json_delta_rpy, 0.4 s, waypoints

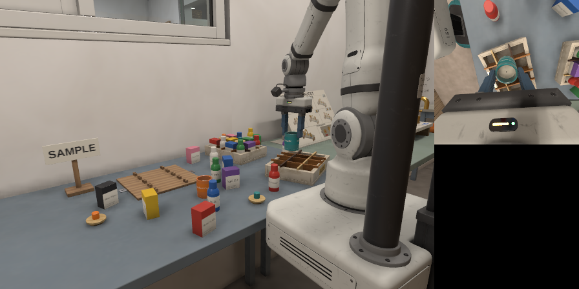R 373 -103 160, -1 1 -100, 98 18 0, 48. Base. Camera -289 583 368, 83 -49 -25, -51 -86 -3

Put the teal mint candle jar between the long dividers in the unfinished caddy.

{"arm": {"position": {"x": 9.0, "y": -36.9, "z": -36.5}, "rotation": {"roll": -0.4, "pitch": -0.2, "yaw": -0.5}, "grip": 0.33}, "base": {"forward": 0.9, "left": 0.0, "turn_left": 0.0}}
